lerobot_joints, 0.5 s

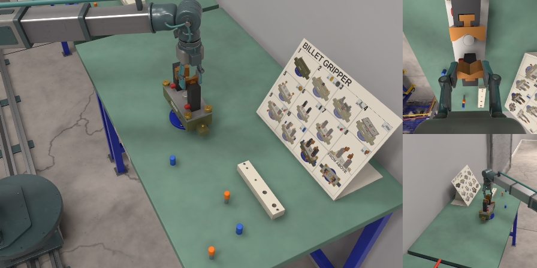R joints 31 96 160 160 -1 -96 -120, 714 -400 186, 0 -1 -100, 100 -2 0, 43. Torso joints 678. Base. Camera 273 -1321 1027, 32 61 -73, 89 -46 0
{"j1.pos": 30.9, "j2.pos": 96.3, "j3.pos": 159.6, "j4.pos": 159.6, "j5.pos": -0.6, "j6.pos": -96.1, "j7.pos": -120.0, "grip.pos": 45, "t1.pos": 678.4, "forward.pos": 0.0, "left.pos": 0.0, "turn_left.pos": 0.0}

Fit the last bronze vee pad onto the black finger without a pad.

{"j1.pos": 30.9, "j2.pos": 95.8, "j3.pos": 158.8, "j4.pos": 158.8, "j5.pos": -0.6, "j6.pos": -95.6, "j7.pos": -120.0, "grip.pos": 35, "t1.pos": 678.5, "forward.pos": 0.0, "left.pos": 0.1, "turn_left.pos": 0.0}
